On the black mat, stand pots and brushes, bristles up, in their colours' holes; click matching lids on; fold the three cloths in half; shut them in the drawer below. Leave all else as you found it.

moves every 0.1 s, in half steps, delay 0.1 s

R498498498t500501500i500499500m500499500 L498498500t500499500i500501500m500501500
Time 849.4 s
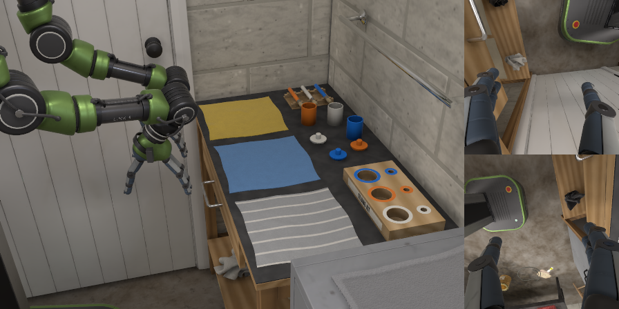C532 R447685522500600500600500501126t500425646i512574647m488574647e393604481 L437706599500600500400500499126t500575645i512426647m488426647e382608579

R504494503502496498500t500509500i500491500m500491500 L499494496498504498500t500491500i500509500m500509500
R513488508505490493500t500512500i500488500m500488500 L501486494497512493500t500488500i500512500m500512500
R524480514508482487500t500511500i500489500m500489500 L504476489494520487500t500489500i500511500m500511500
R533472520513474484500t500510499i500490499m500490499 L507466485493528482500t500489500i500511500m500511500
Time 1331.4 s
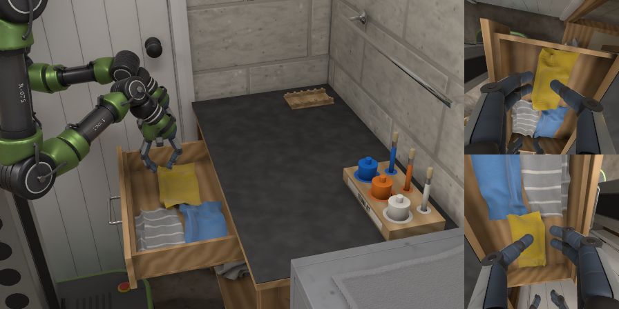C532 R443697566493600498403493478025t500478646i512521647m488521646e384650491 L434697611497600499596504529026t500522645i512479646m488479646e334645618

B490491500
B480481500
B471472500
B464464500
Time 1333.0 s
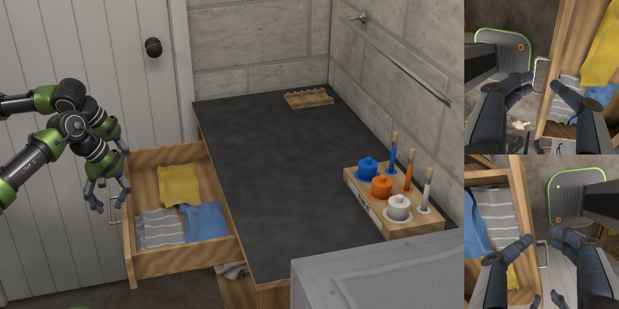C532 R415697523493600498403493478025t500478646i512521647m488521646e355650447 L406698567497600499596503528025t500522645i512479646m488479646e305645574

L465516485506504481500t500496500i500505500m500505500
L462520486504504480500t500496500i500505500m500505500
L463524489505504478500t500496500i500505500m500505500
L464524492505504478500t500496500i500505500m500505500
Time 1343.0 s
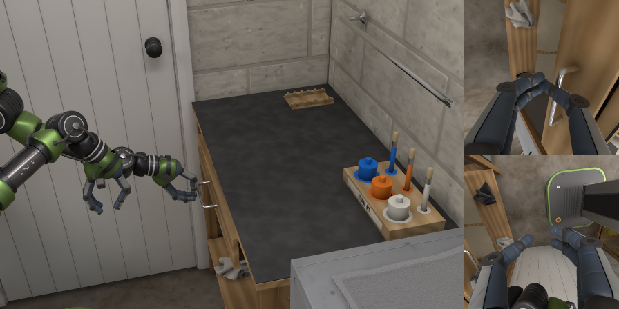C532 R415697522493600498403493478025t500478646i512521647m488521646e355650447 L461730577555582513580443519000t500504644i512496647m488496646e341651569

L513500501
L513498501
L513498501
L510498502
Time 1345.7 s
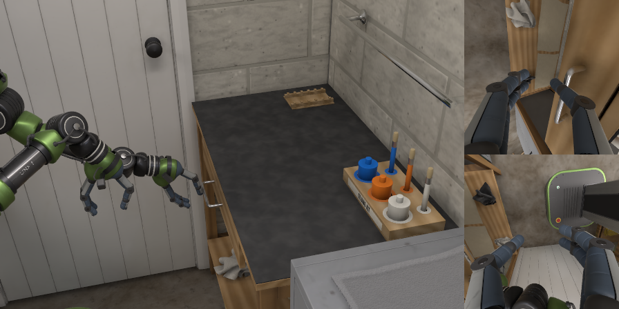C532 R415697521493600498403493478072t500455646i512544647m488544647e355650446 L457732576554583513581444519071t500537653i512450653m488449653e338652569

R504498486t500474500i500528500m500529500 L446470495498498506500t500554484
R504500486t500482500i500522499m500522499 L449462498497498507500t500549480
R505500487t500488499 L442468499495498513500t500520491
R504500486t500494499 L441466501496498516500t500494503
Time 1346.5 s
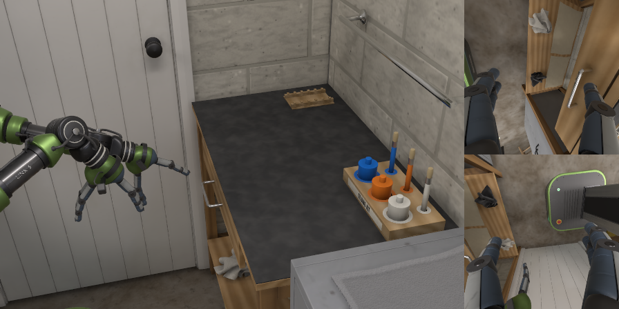C532 R417697517494600499402494479126t500425645i512574646m488574646e352649444 L438720577542590510587457523126t500577645i512427647m488426647e317649570

R504498486 L442464504495498517500
R504500486501502498500 L444464505495498517500t500499500
R504500486501502498500 L444462505495496517500
R504500486501502498500 L446458505495496517500
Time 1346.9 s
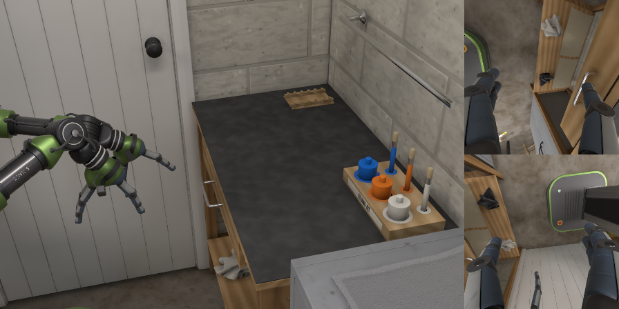C532 R417697515495600499402495480126t500425645i512574646m488574646e351649444 L429715577534594508590465525126t500575646i512427647m488426646e311647569

R504500486500502496500 L447458508495494517500
R504500486 L449456509495494517500
R504500486502504496500 L449456509496494516500
R505498487502504496500 L449456509496492516500
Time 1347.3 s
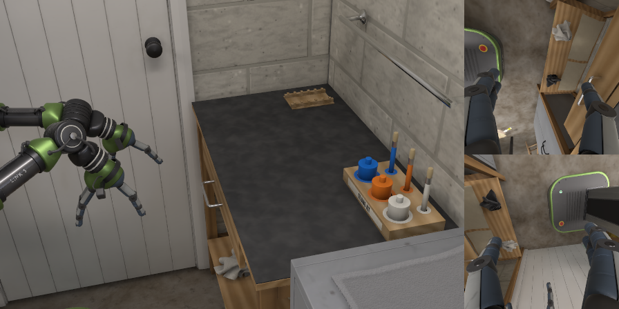C532 R418697512497600499402497481126t500425645i512574646m488574646e349648442 L418707579523597505593476529126t500575645i512427647m488426646e304645568

R505498489502504496500 L450458511494492515500
R505498489502504496500 L452460510494492515500
R502500490 L457466508494494515500
R501500492499502497500 L467474506497496512500
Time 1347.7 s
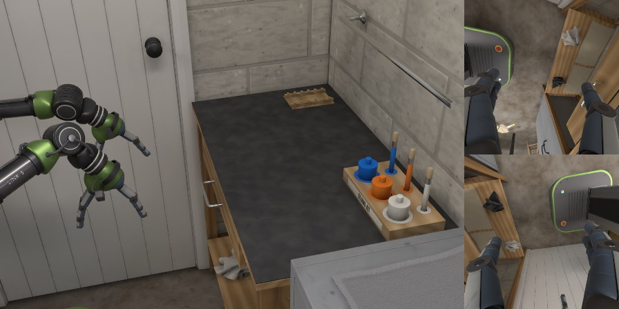C532 R419697510499600500401499484126t500425645i512574646m488574646e348648441 L410700580515599503593485534126t500575645i512427647m488426646e300643566

R500500494499502497500 L477482503498498510500
R502500496 L486488503500498506500
L492492503
L495494502
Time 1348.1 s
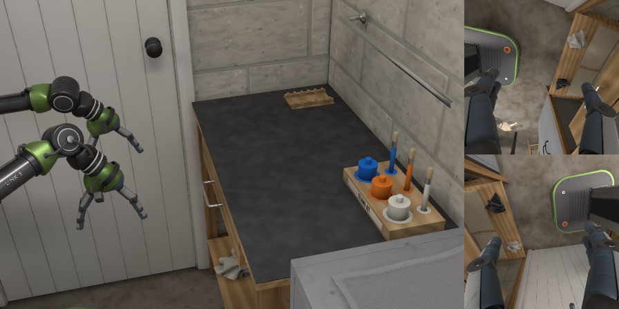C532 R419697509500600500401500485126t500425645i512574646m488574646e347648441 L407698581511599502593489535126t500575645i512427647m488426646e299642565

hold
hold
hold
hold
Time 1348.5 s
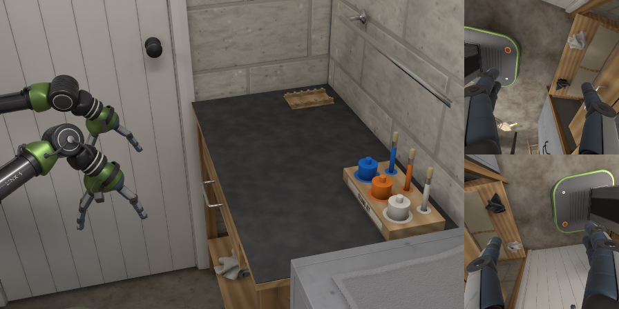C532 R420697509500600500401500485126t500425645i512574646m488574646e347648441 L406697581510599502593490536126t500575645i512427647m488426646e299642565

hold
hold
hold
hold
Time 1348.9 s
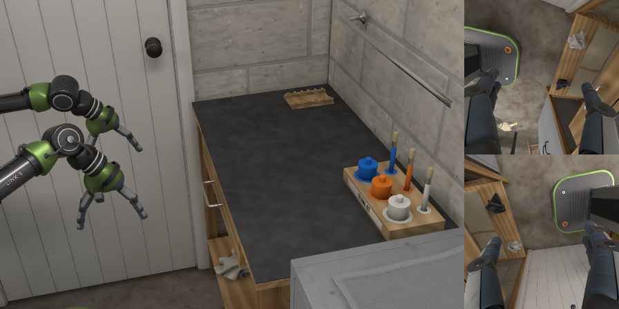C532 R420697509500600500401500485126t500425645i512574646m488574646e347648441 L407697581510599502593490536126t500575645i512427647m488426646e299642565

hold
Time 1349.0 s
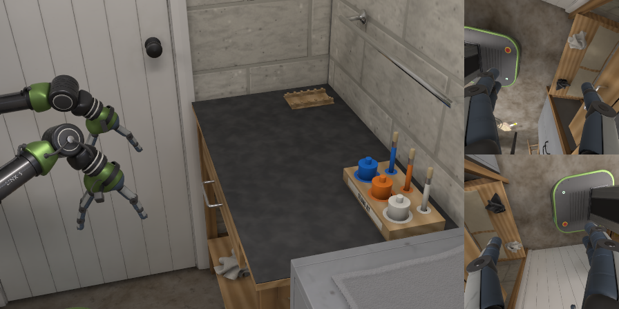C532 R420697509500600500401500485126t500425645i512574646m488574646e347648441 L407697581510599502593490536126t500575645i512427647m488426646e299642565

hold
hold
hold
hold
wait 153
done
